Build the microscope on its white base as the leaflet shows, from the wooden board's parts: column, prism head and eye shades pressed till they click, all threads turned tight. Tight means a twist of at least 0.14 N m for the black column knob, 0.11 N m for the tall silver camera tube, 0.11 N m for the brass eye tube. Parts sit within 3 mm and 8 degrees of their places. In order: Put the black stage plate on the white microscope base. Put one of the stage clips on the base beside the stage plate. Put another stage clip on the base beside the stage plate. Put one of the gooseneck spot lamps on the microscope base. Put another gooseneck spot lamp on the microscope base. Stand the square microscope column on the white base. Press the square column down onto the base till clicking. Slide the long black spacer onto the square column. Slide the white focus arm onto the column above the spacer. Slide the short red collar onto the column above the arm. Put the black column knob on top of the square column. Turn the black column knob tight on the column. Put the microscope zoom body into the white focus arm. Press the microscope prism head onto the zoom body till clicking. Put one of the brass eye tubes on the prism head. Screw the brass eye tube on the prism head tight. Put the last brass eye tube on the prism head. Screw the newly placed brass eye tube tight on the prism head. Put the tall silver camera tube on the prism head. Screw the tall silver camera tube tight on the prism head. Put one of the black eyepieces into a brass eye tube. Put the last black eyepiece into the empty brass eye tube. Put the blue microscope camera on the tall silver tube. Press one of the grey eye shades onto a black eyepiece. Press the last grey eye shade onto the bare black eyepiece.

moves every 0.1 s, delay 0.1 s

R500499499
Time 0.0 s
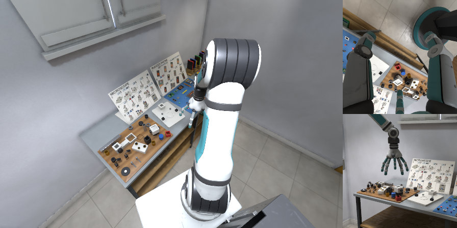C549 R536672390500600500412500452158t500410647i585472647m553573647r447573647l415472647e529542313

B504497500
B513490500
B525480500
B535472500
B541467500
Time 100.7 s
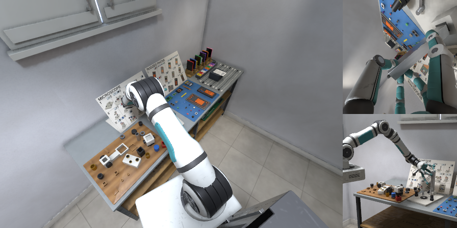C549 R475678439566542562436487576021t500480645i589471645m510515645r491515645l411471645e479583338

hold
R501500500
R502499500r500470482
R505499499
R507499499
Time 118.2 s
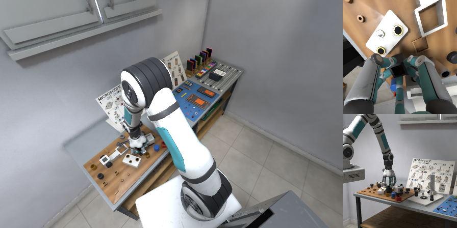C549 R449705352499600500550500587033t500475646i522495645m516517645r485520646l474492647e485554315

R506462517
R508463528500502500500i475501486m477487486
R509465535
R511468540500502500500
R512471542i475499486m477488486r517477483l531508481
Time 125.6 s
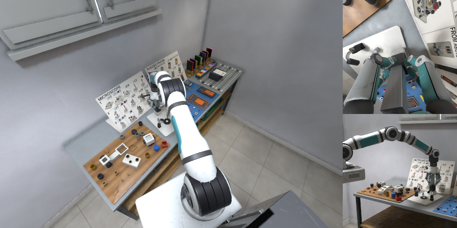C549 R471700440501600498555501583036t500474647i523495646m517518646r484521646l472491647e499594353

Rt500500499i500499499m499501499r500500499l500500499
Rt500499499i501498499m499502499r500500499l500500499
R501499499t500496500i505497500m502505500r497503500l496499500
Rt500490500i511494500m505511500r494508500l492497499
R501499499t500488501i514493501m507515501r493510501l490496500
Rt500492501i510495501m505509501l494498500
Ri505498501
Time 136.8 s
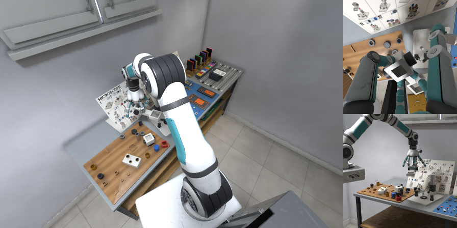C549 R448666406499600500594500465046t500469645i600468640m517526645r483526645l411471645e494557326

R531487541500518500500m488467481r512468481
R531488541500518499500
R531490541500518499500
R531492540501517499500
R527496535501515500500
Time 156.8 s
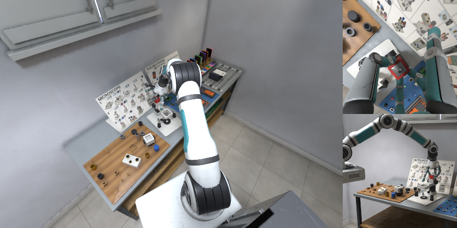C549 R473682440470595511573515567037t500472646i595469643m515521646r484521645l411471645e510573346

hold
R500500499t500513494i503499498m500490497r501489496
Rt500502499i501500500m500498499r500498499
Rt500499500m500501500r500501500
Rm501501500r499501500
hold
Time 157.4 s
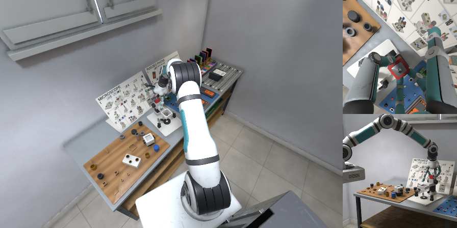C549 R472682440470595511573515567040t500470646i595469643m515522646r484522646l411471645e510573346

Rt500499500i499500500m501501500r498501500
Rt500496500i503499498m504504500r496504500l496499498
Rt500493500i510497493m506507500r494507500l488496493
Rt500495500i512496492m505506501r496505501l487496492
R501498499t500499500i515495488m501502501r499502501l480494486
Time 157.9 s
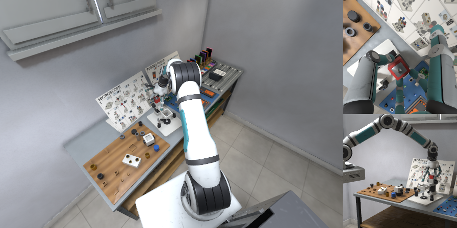C549 R472683440470595511573515567052t500465646i600468640m520527646r480527646l404469641e510573346

R501491499500499500500t500507498i509497492m497495499r504495499l487496491
R501483499500498500500t500501500i506498494m500499500r501499500l490497492
R499477498500493500500t500502501m499499500r501499500
R497475496499487499500t500505498i499500500m496496498r503495498l501500500
R492476491499484498500t500500501i501499499m500500501r500500501l499500499
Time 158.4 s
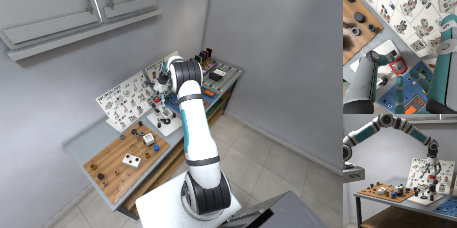C549 R472675440469595509567515572050t500467646i612464630m519526646r481526646l388464630e510571345

R487479486499482498500t500499501
R483485481500482498500
R481492479500482498500r499501500
R480499477499482498500
R480503478499482498500
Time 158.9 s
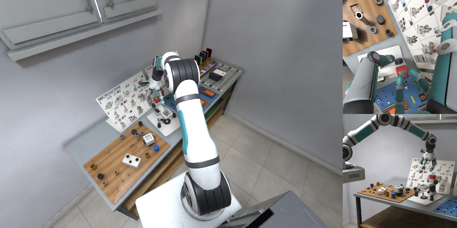C549 R464668431472596498541514590049t500467647i613463629m519526647r481526647l387464629e507568342

R480506478500481498500
R480508478500481498500
R481510478500482498500
R482512479500482498500
R482513479501482498500
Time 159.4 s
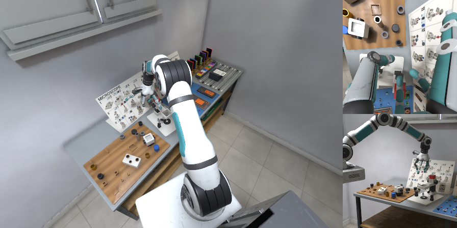C549 R453673419478597489508513599049t500467647i613463629m519526647r481526647l387464629e501568340

R482514479501482498500
R483515480501482498500
R483516481501482498500
R483516481501482498500
R484517481501482498500
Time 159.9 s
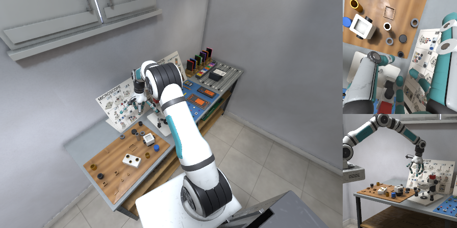C549 R443681409487598485475511596049t500467647i613463629m519526647r481526647l387464629e493570338

R485519482501482498500
R485520483501482499500
R486520484502482499500
R487521484502482499500
R488523485502482499500
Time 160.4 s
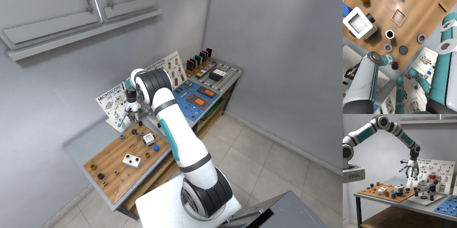C549 R435692399495599484444510582049t500467647i613463629m519526647r481526647l387464629e485574337

R490525487502482499500
R492524490502484499500
R496521494502486500500
R498517497501490500500
R500513498500494500500
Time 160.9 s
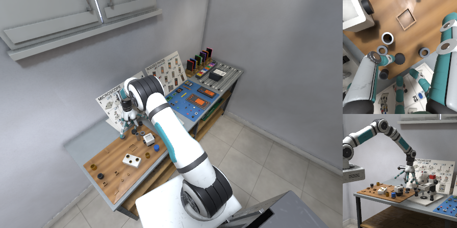C549 R431705394501599487423509563049t500467647i613463629m519526647r481526647l387464629e479581337

R501507499
hold
hold
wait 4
R502498501
hold
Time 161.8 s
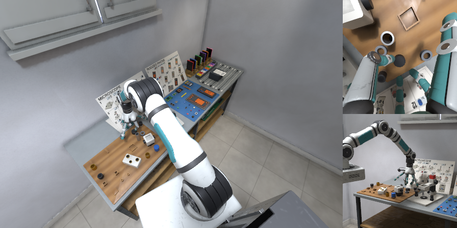C549 R430708394502599487421509560049t500467647i613463629m519526647r481526647l387464629e478583338

hold
hold
R501507500501500500500t500498500m501502500r499502500
R501516501
R501522500
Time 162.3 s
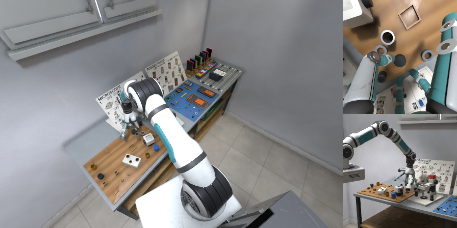C549 R431710395502599488421509560051t500467647i613463629m520527647r480527647l387464629e478584338

R501523500
R501519500
R501513500
R501505500
R501501499
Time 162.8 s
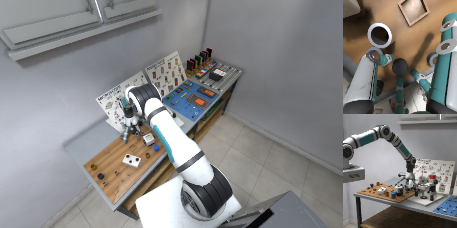C549 R431720395502599488421509560053t500466647i613463629m520528647r480528647l387464629e476591340

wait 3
R501499499t500504500m497496500r502497500
R501500498t500508500m495494500r504494500
Rt500510500m494491500r506492500
Rt500506500m496495500r503496500
Rt500505500m497495500r503496500
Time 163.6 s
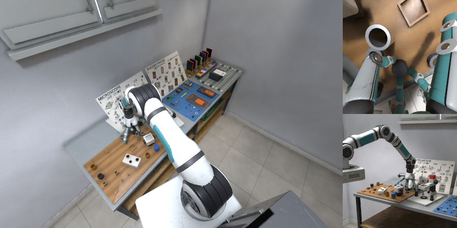C549 R430721394502599488421509560040t500473647i613463629m516523647r483523647l387464629e476591340

Rt500504498m498496498r502498499
R501499499t500510495i496502504m494492495r505493496l503501503
Rt500516491i494502505m491488492r508489493l506501505
Rt500517491i494502505m490487492r509488493
Ri494502505m491487493l506502505
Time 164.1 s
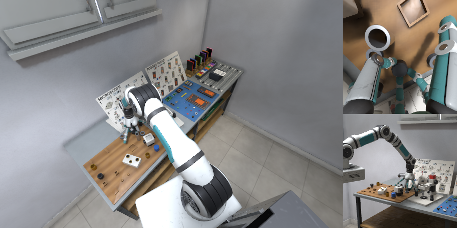C549 R430721394502599488421509560035t500475646i609465633m515521647r485521646l391465632e476591340

R502497500i494502505l506502505
R502491500i494502505l506502505
R502483501501498500500i494502504l506502504
R505473504501494500500i494502504l506502504
R509465508500489500500i494502504l506502504
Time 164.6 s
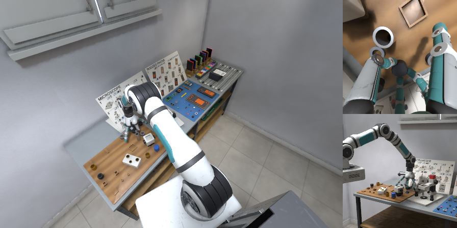C549 R431716395502599489419508558034t500476646i600467639m515521647r485521646l399467639e476589339

R513464513500485500500i494502504l507502504
R515467515500483500500l507502504
R516471515500482500500
R515474515500481500500l504501502
R516476516500481500500
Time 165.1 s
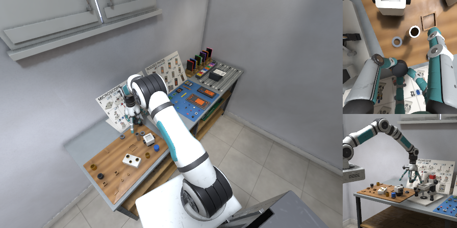C549 R438699402505599490406508532034t500476646i593469644m515521647r485521646l408470644e481580338

R515477516500481500500
R515479515500481500500
R516481515500481500500
R516481515501481501500
R515481515501482501500
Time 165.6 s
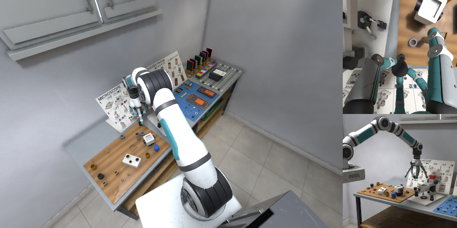C549 R445688411508599492400508497034t500476646i593469644m515521647r485521646l410470645e486576339

R515482515500482500500
R515483516500481500500
R516484516500481500500
R516484515501482500500
R516485514501482500500
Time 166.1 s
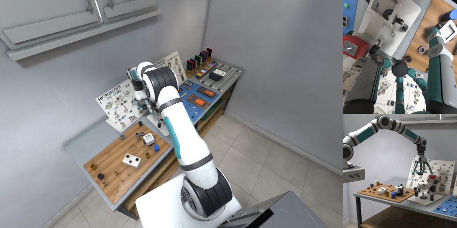C549 R453679419509599496408507463034t500476646i593469644m515521647r485521646l410470645e490574340

R516485515500481500500
R516487516500481500500
R515488515500481501500
R515487515500481501500
R516487515500481500500
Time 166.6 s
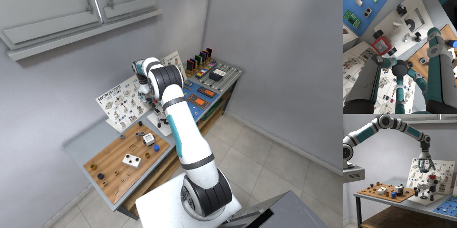C549 R461672428509600499426506433034t500476646i593469644m515521647r485521646l410470645e494573341

R516489515500482500500
R515491515500482500500
R515492514500482500500
R515494513500483501500
R512497511501485501500
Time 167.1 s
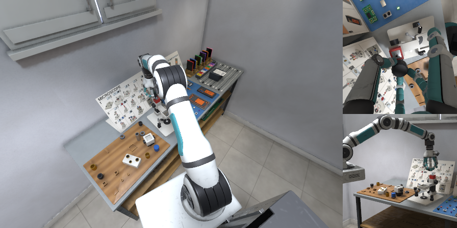C549 R469667436509600502453506412034t500476646i593469644m515521647r485521646l410470645e498575343

R509501509501489500500
R506506505500494500500
R503510502500497500500
R501507500
hold
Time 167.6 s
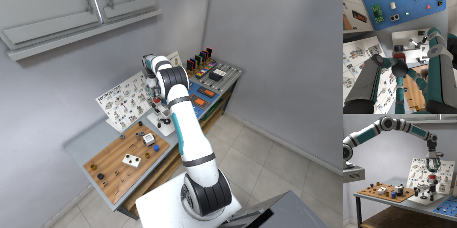C549 R472670440508600503467506406034t500476646i593469644m515521647r485521646l410470645e500577346

hold
hold
hold
hold
R501499498
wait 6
R500500499
R500502499t500515492m491486492l501501500
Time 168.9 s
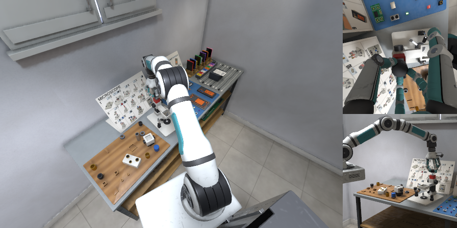C549 R472670440508600504467506406034t500476646i593469644m515521647r485521646l410470645e500577345

R500504500500500499500
R501505500
R501505499
R501505499
R501504499
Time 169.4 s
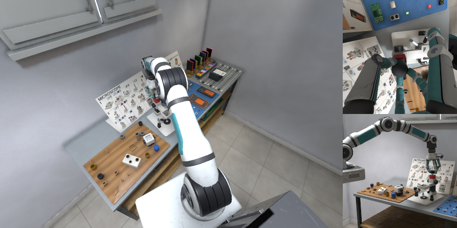C549 R472673440509600504467506406034t500476646i593469644m515520647r485521646l411471645e499578346

R501504499
R500505499
R500505500
R501503500500500500500
R501499499
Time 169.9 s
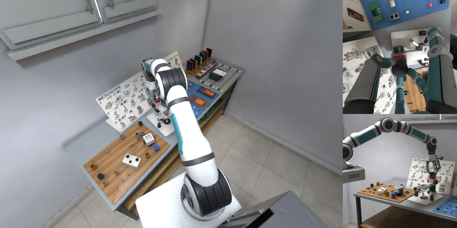C549 R471676440509600504467506406034t500476646i593469644m515520647r485521646l411471645e499579347

hold
hold
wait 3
R500500500t500511495m493491495r505491496
Rt500503499m498497499r502497499
Rt500499500m501500500r500501500
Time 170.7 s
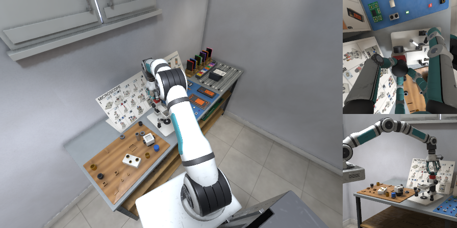C549 R472676440509600503467506406035t500476646i593469644m515520647r485521646l411471645e499579347

hold
Rt500499500m500500499r499500500
R501500499m500501500r499500500
Rt500497500i501500499m501503500r497503500l498499499
Rt500494500i508497495m503505500r496504500l490497495
